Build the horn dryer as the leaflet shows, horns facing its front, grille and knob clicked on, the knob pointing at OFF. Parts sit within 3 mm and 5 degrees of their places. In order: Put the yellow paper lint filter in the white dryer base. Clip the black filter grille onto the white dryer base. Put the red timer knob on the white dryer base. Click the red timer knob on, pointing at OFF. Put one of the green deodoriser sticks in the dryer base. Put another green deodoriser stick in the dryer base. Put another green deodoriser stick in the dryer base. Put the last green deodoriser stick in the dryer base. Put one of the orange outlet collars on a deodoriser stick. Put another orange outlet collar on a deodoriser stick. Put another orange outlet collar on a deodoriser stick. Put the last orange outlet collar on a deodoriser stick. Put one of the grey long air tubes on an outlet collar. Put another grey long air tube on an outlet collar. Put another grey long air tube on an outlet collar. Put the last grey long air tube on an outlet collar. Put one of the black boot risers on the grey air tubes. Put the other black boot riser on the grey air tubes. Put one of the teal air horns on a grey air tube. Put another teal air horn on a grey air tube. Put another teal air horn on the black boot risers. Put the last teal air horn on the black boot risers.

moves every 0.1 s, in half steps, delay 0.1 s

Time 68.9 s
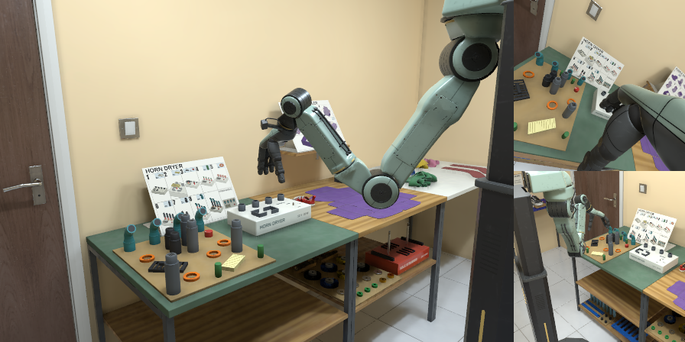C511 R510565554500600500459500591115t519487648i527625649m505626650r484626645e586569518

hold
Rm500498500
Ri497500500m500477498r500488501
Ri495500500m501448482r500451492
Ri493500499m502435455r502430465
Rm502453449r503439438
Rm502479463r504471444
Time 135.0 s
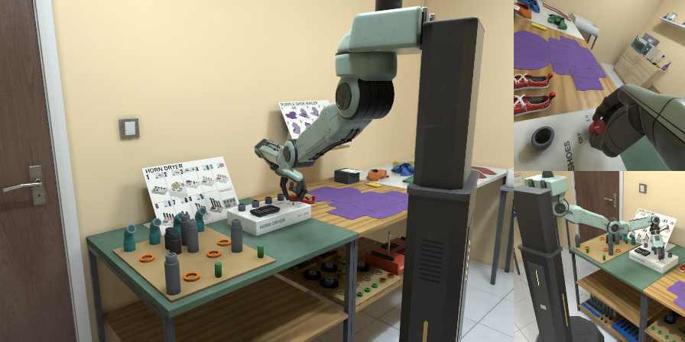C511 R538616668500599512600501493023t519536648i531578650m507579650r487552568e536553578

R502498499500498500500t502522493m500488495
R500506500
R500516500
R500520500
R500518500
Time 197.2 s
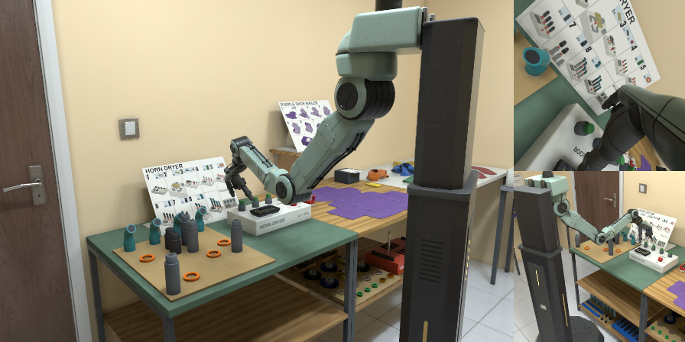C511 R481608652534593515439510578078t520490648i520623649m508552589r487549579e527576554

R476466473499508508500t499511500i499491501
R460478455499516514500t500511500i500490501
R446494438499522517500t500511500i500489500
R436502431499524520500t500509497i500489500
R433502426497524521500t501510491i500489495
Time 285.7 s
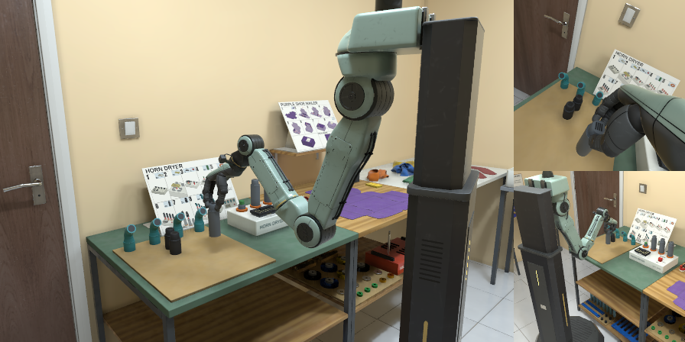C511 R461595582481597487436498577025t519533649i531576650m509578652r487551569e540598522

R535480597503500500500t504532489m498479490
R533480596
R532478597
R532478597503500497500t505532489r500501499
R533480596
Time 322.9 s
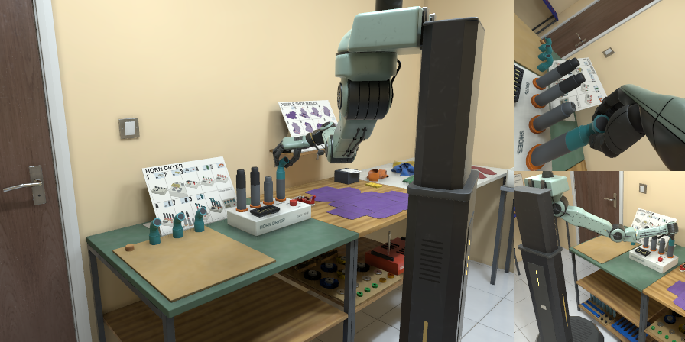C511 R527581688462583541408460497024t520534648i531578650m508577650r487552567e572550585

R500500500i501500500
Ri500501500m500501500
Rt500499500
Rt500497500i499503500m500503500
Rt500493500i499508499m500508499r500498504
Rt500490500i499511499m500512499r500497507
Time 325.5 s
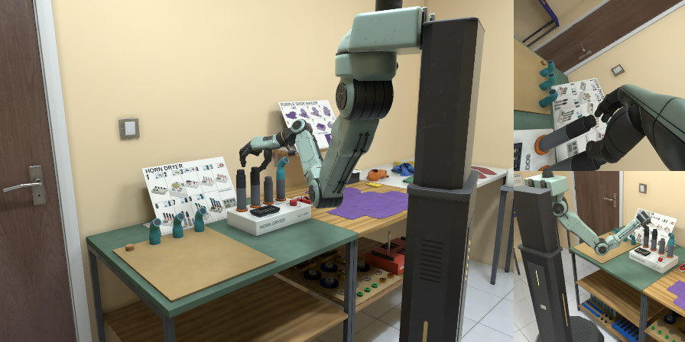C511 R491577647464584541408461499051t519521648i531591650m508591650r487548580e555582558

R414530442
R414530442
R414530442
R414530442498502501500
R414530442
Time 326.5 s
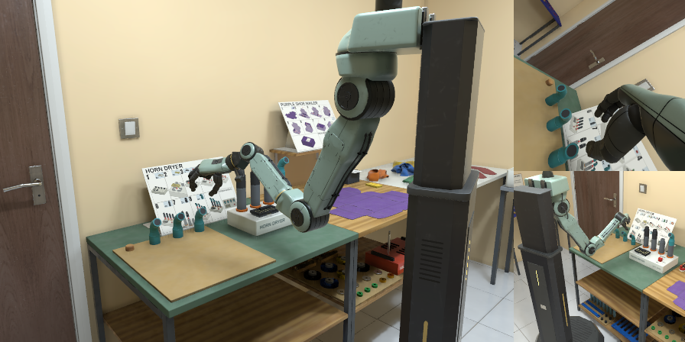C511 R442594615465584542408461501051t519521648i531591650m508591650r487548580e538593534

R414528442500500500500
R414530442
R414528445
R418528446
R424526450501502502500
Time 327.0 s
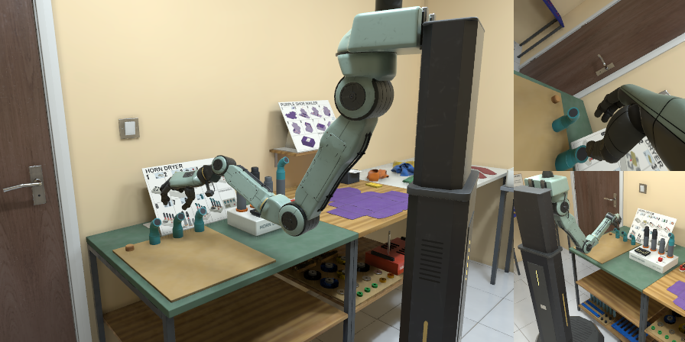C511 R416603597466584542408462501051t519521648i531591650m508591650r487548580e528592526

R441522464
R459518477
R478516493
R490516504
hold
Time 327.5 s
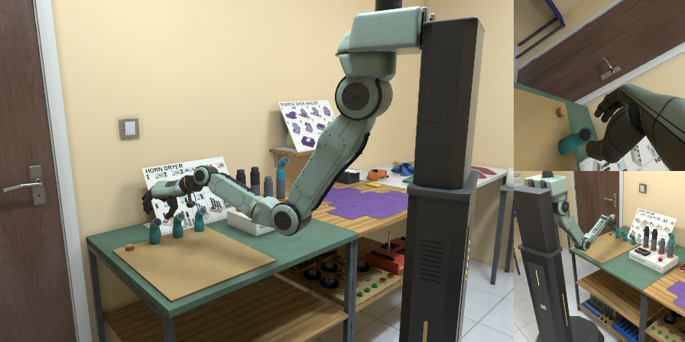C511 R406608592466584542408461502051t519521648i531591650m508591650r487548580e524591524

R500502503
hold
hold
R497506503
R494514508
R489522512
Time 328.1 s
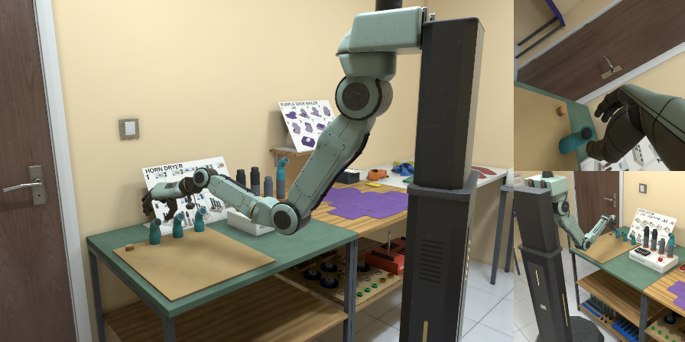C511 R405610593466584542408461502051t519521648i531591650m508591650r487548580e523590525

R489528515
R488530516
R488530516500498500500
R488532516
R488530516t500502500i500499500m500498500
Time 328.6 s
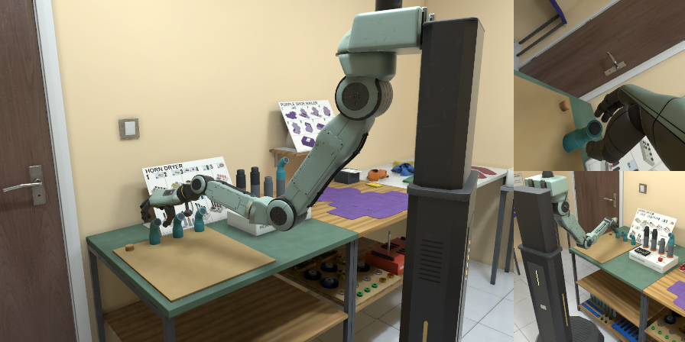C511 R402619597465584542408461501051t519521648i531591650m508591650r487548580e520587528

R489522512t500505500i500496500m500495500
R494516508t500508500i500492500m500492500
R498508504t500510500i500490500m500490500
Rt500510500i500489500m500489500
Rt500509500i500489500m500490500
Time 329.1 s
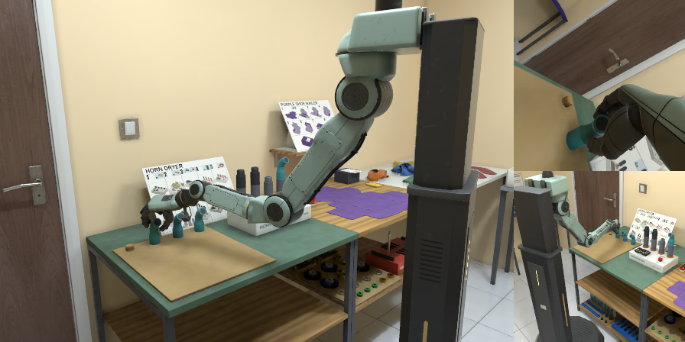C511 R400623599465584542408461501033t519530648i531582650m508582650r487548580e518586529

Rt500508500i500496500m500495500
Rt500503499i499499499m500499499
Rt501513496i499496498m500495497r500500497
Rt502521493i498490497m499489495r500500496
Rt503523493i498489497m499489495
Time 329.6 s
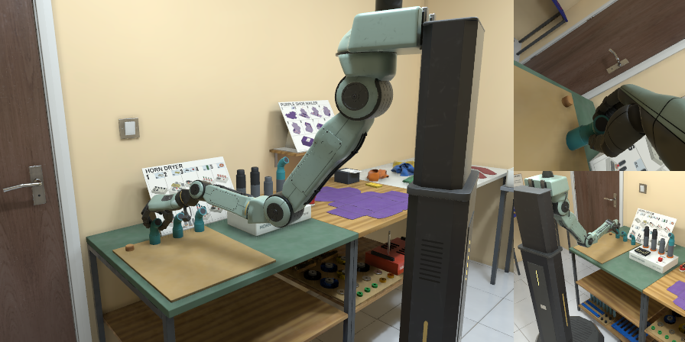C511 R400623599465584542408461501025t520534648i531579650m508578650r487548577e518586529

R500494500t502523493i498486496m499487495r500500496
R500484500m500487495
R500476500r500500497
R500472500r500501497
R500464500
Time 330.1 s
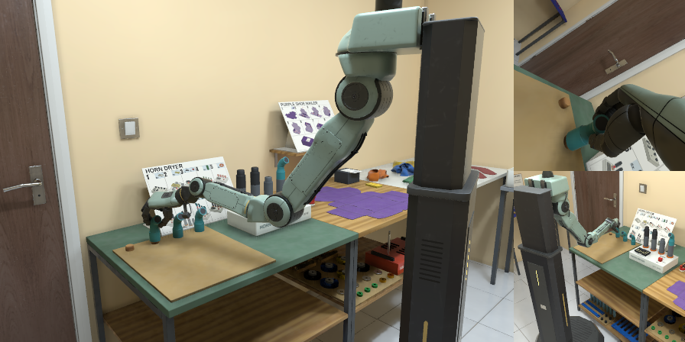C511 R400618599465584542408461501024t520534648i531578650m508577649r487549572e518586529

R500456500r500501497
R500440500
R500420500r500501497
R501404502
R508398506
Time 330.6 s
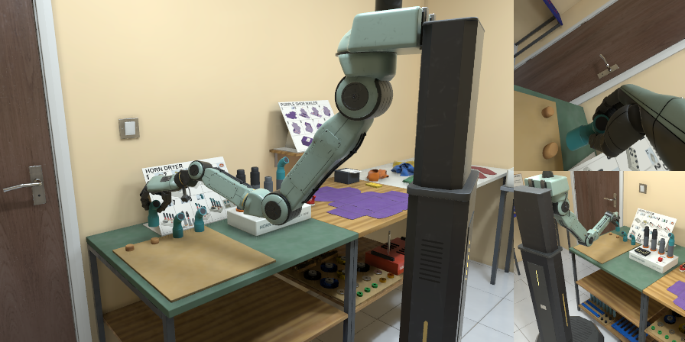C511 R400599599465584542408461501024t520534648i531578650m508577649r487550568e516584531

R522400516r500502499
R542412530
R560428541
R573448550
R581464556499498498500
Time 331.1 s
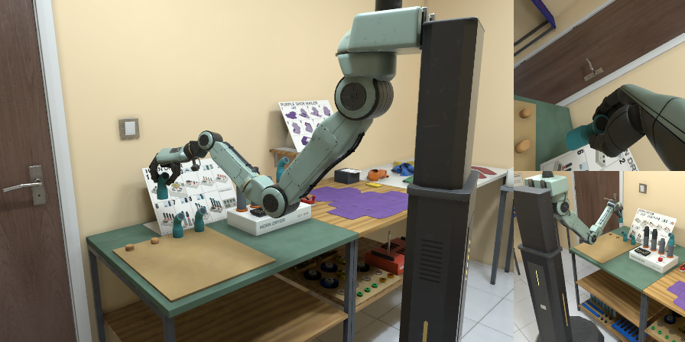C511 R411578607465584542408461501024t520534648i531578650m508577649r487552567e516581537

R586472558
R587472560
R587472560
R587474560
R587474560
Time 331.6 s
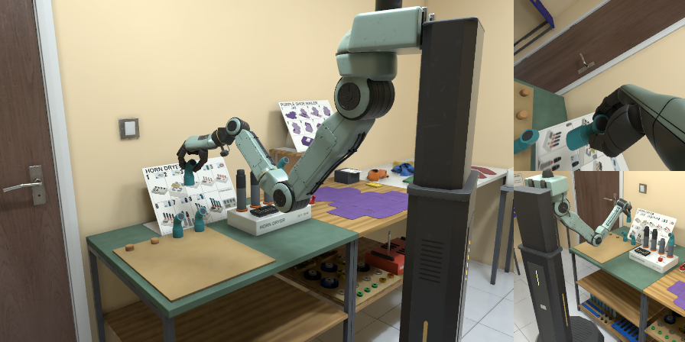C511 R437569624465584542408461500024t520534648i531578650m508577649r487552567e527580548

R586472558
R586472558500498500500
R586474558
R586472558
R584472557
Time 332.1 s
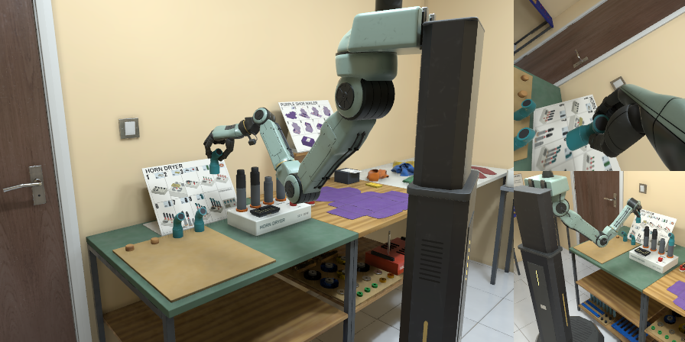C511 R461561641464584541408461499024t520534648i531578650m508577649r487552567e538576560

R583472558
R584472557
R586472558
R586472558
R584472557499498498500
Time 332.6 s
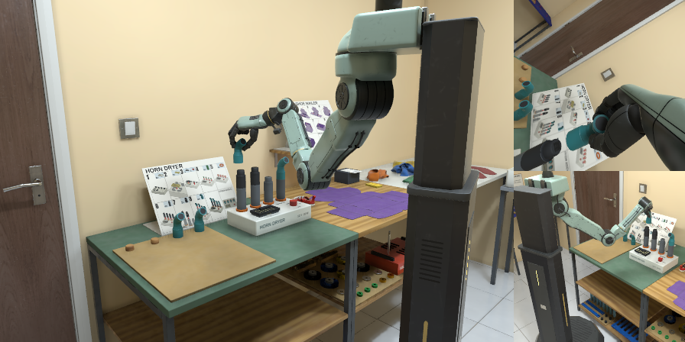C511 R483554655464584541408461499024t520534648i531578650m508577649r487552567e547570569

R584472557
R587472557
R580480552
R571494547
R554520538
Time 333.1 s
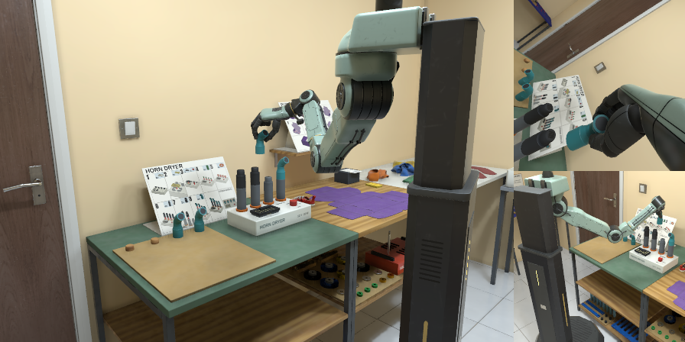C511 R508548672464584540408461498024t520534648i531578650m508577649r487552567e561556582

R535550525
R519572513
R508584503
R503578500
R500558500
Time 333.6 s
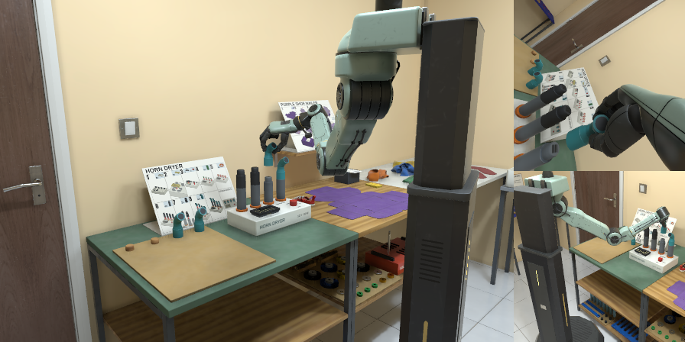C511 R513567676464584540408461499024t520534648i531578650m508577649r487552567e565562578

R499538498
R499526498
R500516500
hold
hold
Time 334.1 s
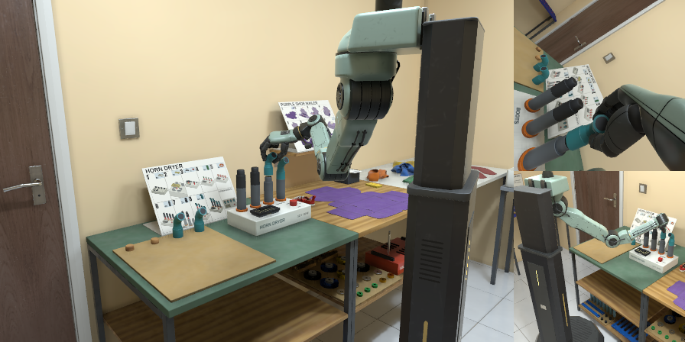C511 R513574676464584541408462499024t520534648i531578650m508577649r487552567e564564577

hold
hold
R499506498501498502500
R499512498
R500518500
R500518500
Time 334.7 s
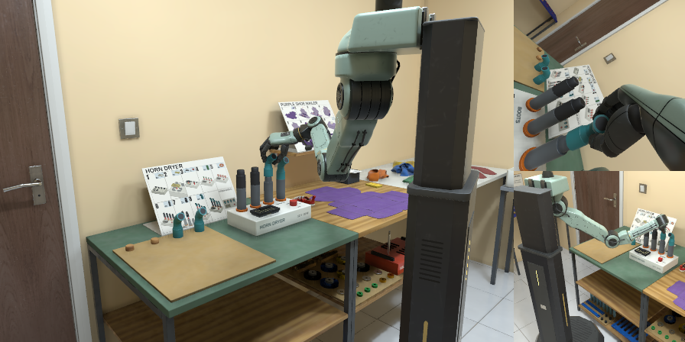C511 R513575676464584541408461498024t520534648i531578650m508577649r487552567e565564576

R500520500
R500522500
R499522498
R499516498
R500508500
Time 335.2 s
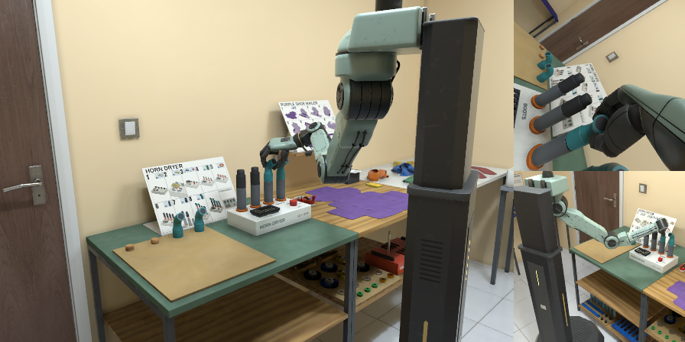C511 R513581676463584541408461498024t519534648i531578650m508577650r487552567e565566575

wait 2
R500502500
Rt501518495i499490497m500491497
Rt500506499i500497499m500497499
R500500500t500499500i500501500m500501500
hold
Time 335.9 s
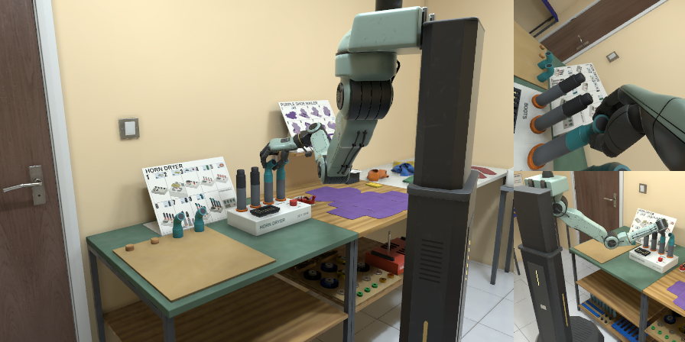C511 R513581675463584541408461498025t519533648i531579650m508578650r487552567e565566575

R500498500t500499500i499501500
Rm500501500
Rt500497500i500503500m500503500
Rt500493500i500507500m500509500r500498503
Rt500489500i500511500m500511500r500497507
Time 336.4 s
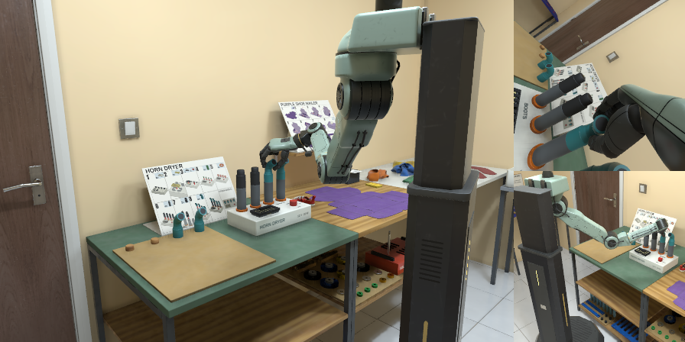C511 R513581675463584541408461498034t519529648i531583650m508582650r487552568e565566575

Rt500492500i500508500r500497508
Ri500504500r500498508
R500498500r500499506
R503490495
R509480489
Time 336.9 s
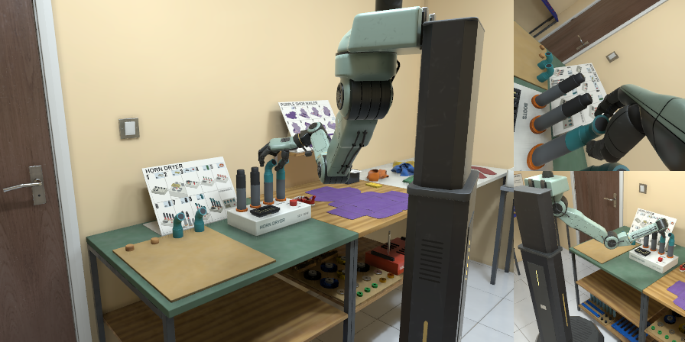C511 R513581675463584541408461498050t519521648i531591650m508591650r487548578e565566575

R517462480
R520448472500498500500i500501500m500501500
R512454465
R495470461
R470492457
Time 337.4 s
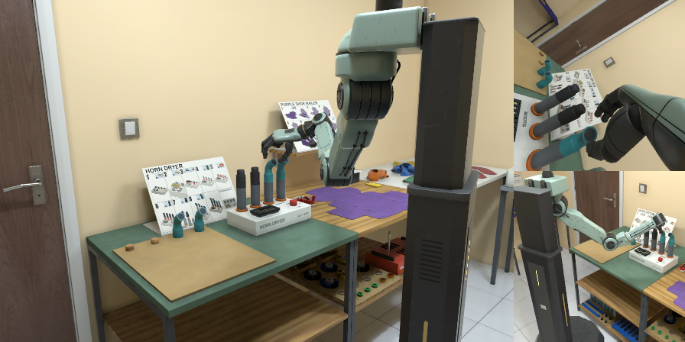C511 R516570668463584541408461497051t519521648i531591650m508591650r487548579e567568573

R445508452
R428520446500502500500
R423524443
R420526440
R420524440
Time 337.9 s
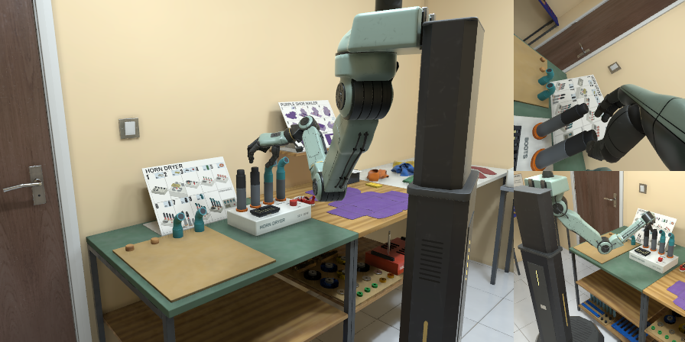C511 R499574654464584541408461498051t519521648i531592650m508592650r487548579e559578563

R420526440
R420526440
R420526440498500501500
R420524440
R420524440500500500500
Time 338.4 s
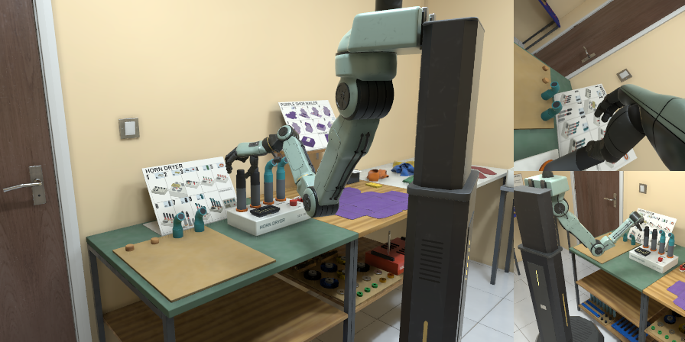C511 R475582635464584541408461499051t519521648i531592650m508592650r487548579e548588548

R420526440
R420526440500502500500
R420524440
R420524440
R420524440
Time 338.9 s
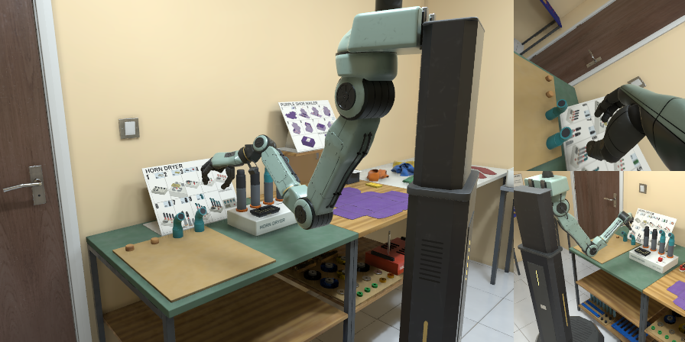C511 R452589618465584541408462500051t519521648i531592650m508592650r487548579e541593536

R420526440
R422526441
R431526452
R441530466
R454542490
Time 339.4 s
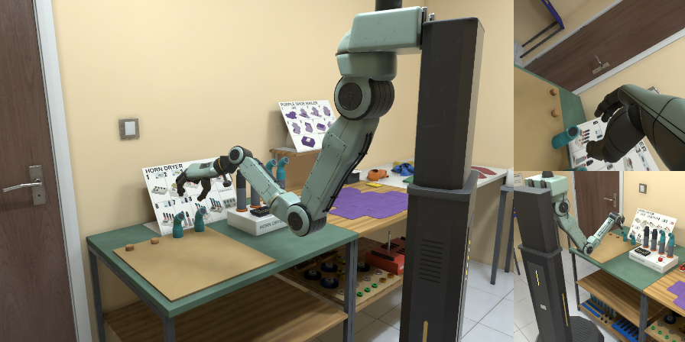C511 R432596604465584541408462500051t519521648i531592650m508592650r487548579e534594529

R467552511498502501500
R476546518
R486534518501500502500
R492524515
R495516510
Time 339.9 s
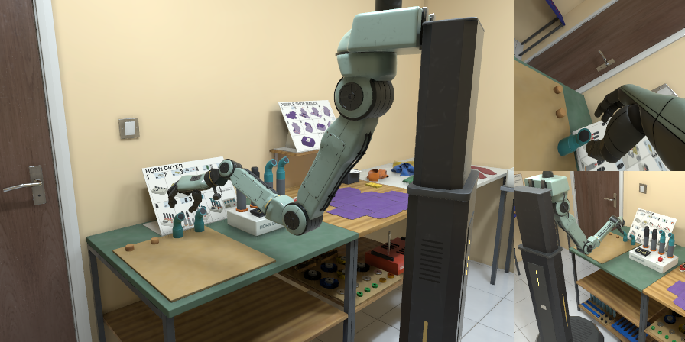C511 R426607607465584541408462501051t519521648i531592650m508592650r487548579e532593529

R497508505
hold
hold
hold
R498506504
R495514507
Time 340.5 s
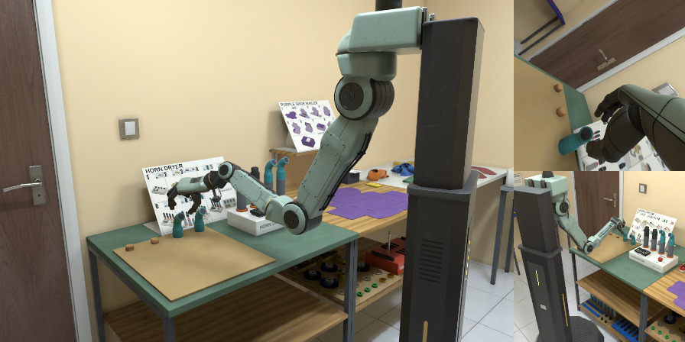C511 R425609608465584542408461501051t519521648i531592650m508592650r487548579e532592530

R491522511
R488528513
R488532516
R488532516
R488530516
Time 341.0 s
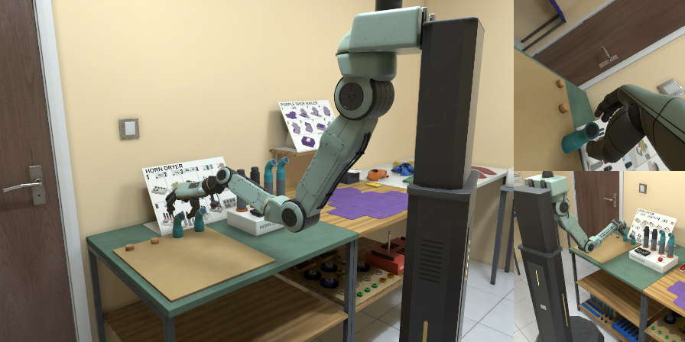C511 R422616612465584541408461501051t519521648i531592650m508592650r487548579e530590532

R489530515t500502500i500498500m500498500
R491524511t500505500i500495500m500494500
R494516508t500508500i500492500m500491500
Rt500510500i500490500m500490500
R500502500t500510500i500489500m500489500
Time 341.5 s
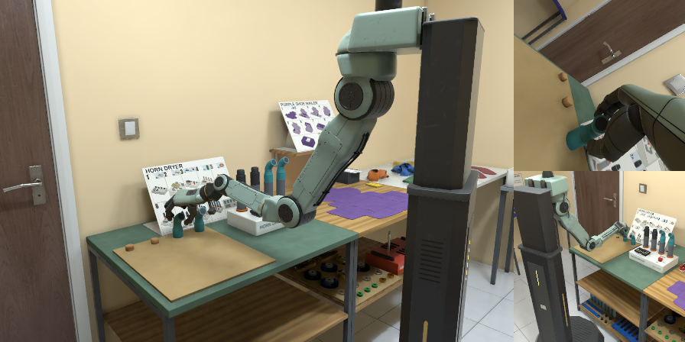C511 R420622615465584541408461501042t519525648i531587650m508586650r487548579e528589534

Rt500510500i500489500m500494500
Rt500504500i500498500m500494500
R500502500500502500500t501507498i499497499m500496498r500500499
R500502500t502516495i498493497m500491496r500500497
Rt503524492i498488496m499488494r500500496
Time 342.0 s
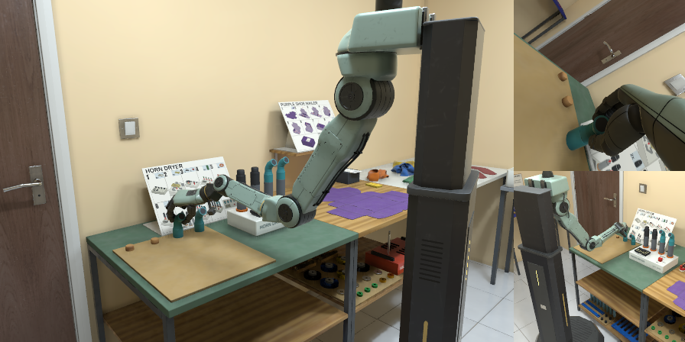C511 R419623615465584542408461501026t519533649i531579650m508578650r487548579e528589534

R500498500t502519494i499490497m499490496
R500490500r500500497
R500480500r500500497
R500474500r500500497
R500470500t502519494i498490497r500501497
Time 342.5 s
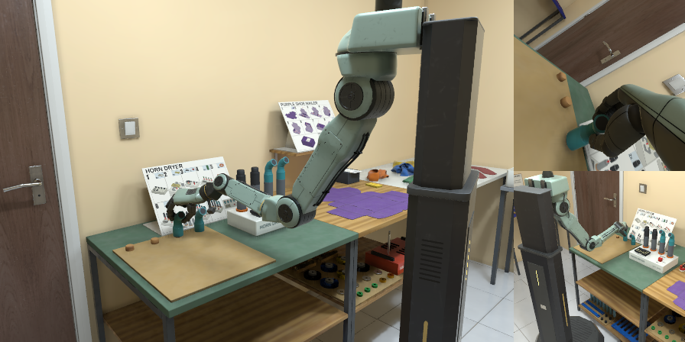C511 R419621615465584542408461501024t519534648i531578650m507577650r487548574e528589534

R500460500t502520494i498489497m500490496r500501497
R500450500r500501497
R498430501r500501497
R498410501t502521494
R505398503i498488496m500489495r500502498
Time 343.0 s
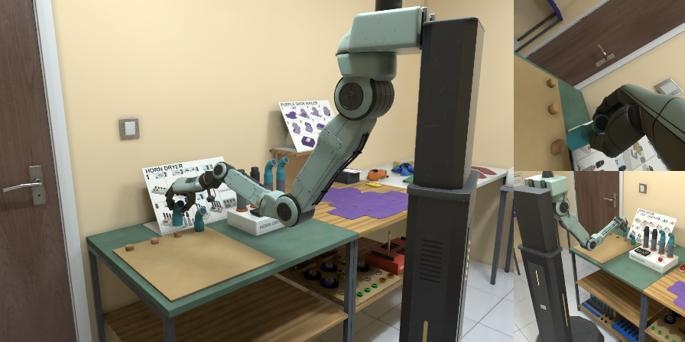C511 R419605615465584542408461501024t519534648i531578650m507577650r487550569e526587536

R514398507
R530404519
R548414530500498500500
R564430540
R576446547
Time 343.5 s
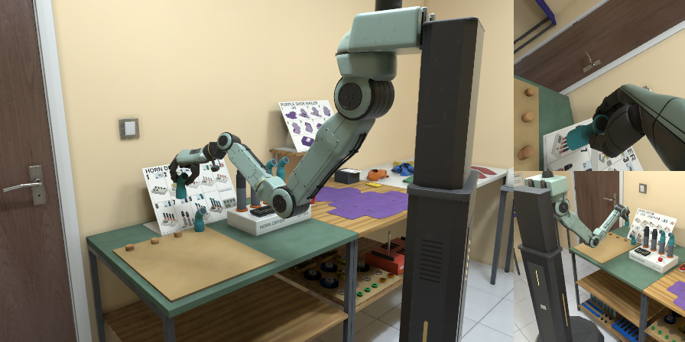C511 R426581619465584542408461501024t519534648i530578650m508577649r487551567e525583542

R583454552
R584460554499498498500
R586462552
R586460552
R586462552
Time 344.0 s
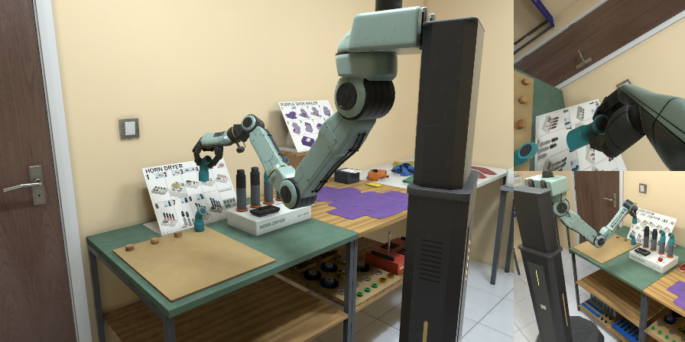C511 R448567633465584542408461500024t519534648i530578650m508577649r487551567e533579553

R584460554
R583460552500498500500
R585460551
R585462551
R583462549t501522493i499489497m500490496
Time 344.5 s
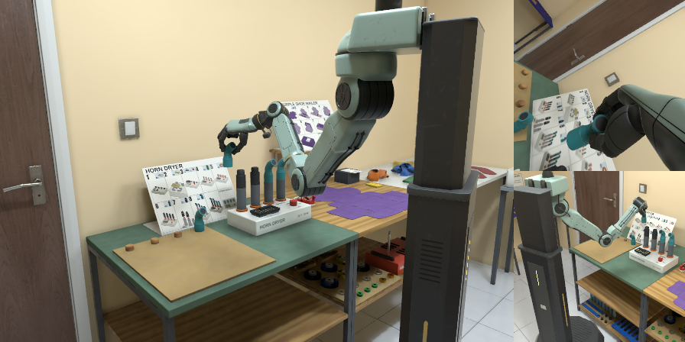C511 R472556647464584541408461499024t519534648i530578650m508577649r487551567e543573565

R582460548
R579464548
R565476541499498498500
R548494530
R529522517
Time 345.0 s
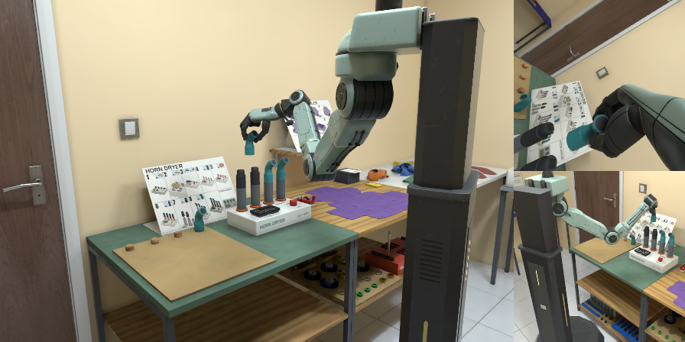C511 R495547661464584540408461498024t519534648i531578650m508577649r487551567e555562577

R512546508
R504550502
R503542500
R500530500
R500520500
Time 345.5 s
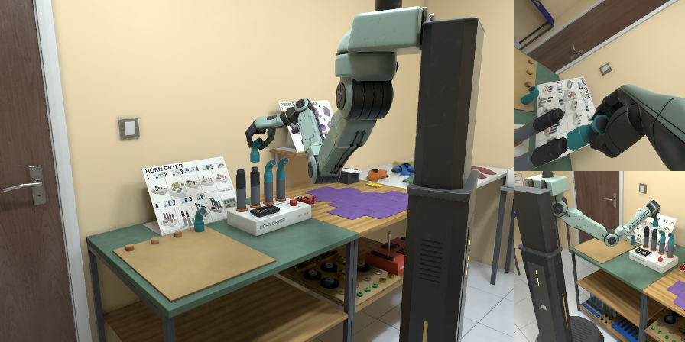C511 R498557663464584540408461498024t519534648i531578650m508577649r487551567e557566574

R500510500
hold
hold
hold
R499506498
R499514498500498500500
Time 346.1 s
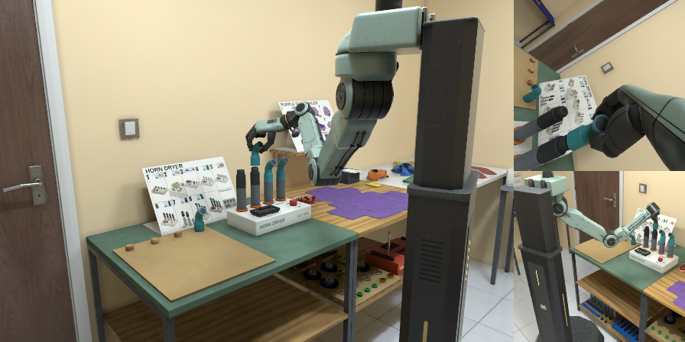C511 R498560663464584541408461498024t519534648i531578650m508577649r487551567e557568573

R499518498
R500518500
R500520500
R500522500
R500520500
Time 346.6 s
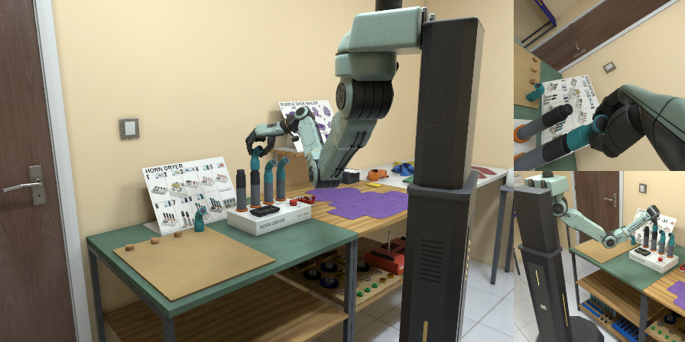C511 R498565663464584540408461497024t519534648i531578650m508577649r487551567e557570571

R499516498
hold
R500502500
hold
R500502500
Rt502516495i498491497m500492497
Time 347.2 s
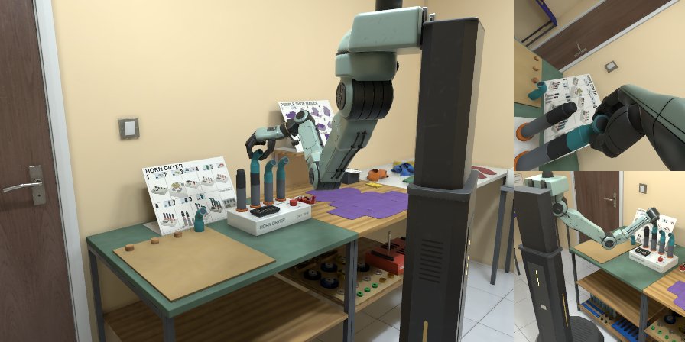C511 R498568663464584540408461497024t519534648i531578650m508577649r487551567e557571571

Rt501506499i499497499m500497499
R500500500t500499500i500501500m500501500
hold
R500498500t500499500i500501500m500501500
hold
Rt500498500i500503500m500503500
Rt500493500i500507500m500508500r500499503
Rt501489500i500510500m500512500r500499506
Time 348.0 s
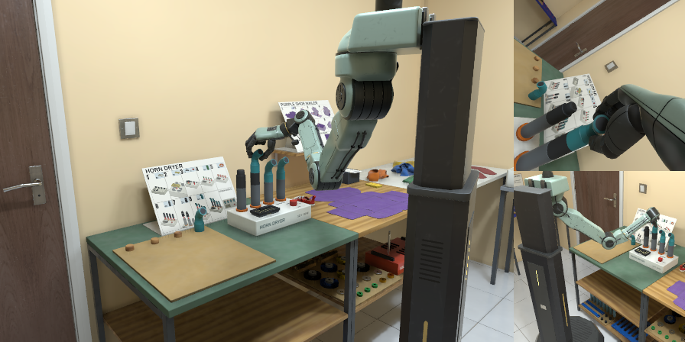C511 R498568663464584540408461497031t518531648i531582650m508581650r487551567e557571571

Rt501491500m500509500r500499506
Rt501496500m500504500r500499507
Rr500499506
R503490495r500498505
R509478489r500499503
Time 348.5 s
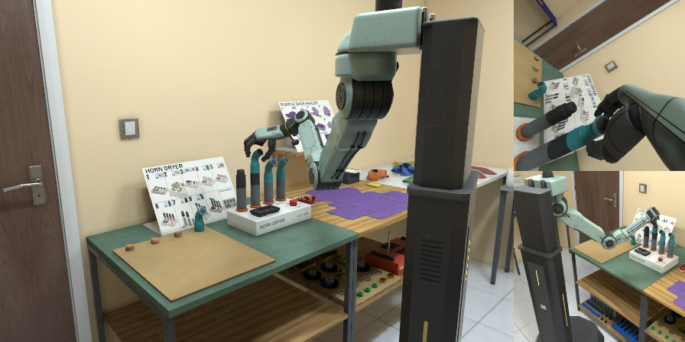C511 R498567662464584540408461497050t519522648i531591650m508591650r487549578e557571571

R517462480
R522448470t500499500i500501500m500501500
R517450464
R505464463
R485492465
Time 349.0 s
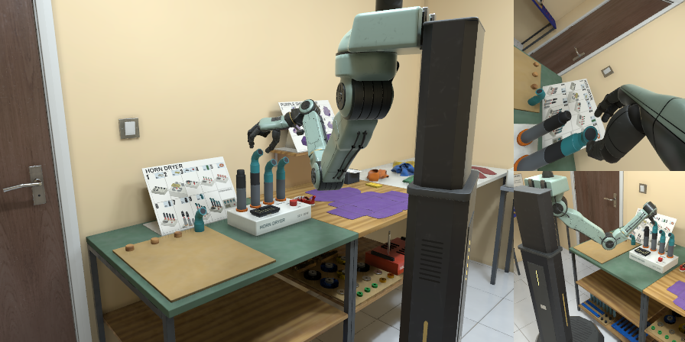C511 R502555654464584541408461497051t519521648i531592650m508592650r487548579e559571570

R464518465
R446540462
R436554463500502500500
R430560460
R429562459
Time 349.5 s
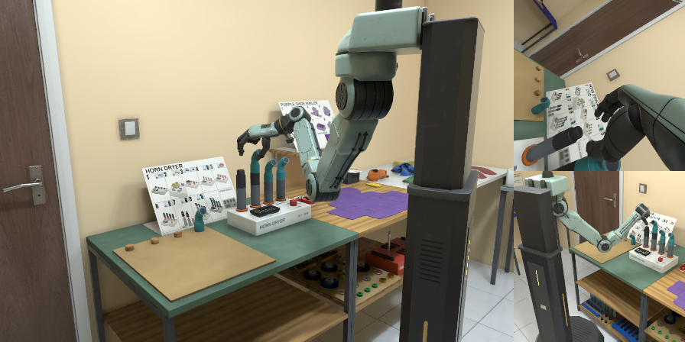C511 R489565645464584541408462498051t519521648i531592650m508592650r487548579e554578563

R430564460
R430564460500502500500
R430562460
R430562460
R430562460
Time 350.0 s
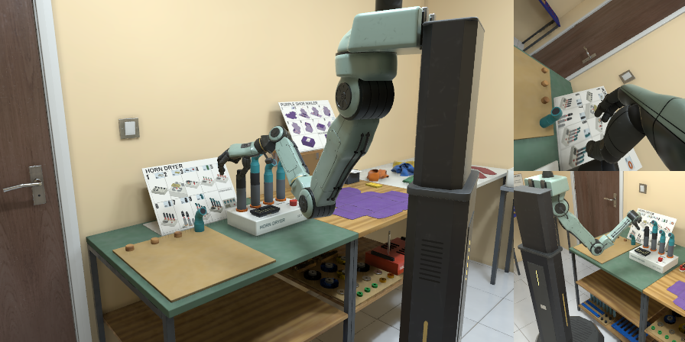C511 R468584633465584541408462499051t519521648i531592650m508592650r487548579e545589546

R430562460
R430562460500502503500
R434558462
R445550471
R459542480
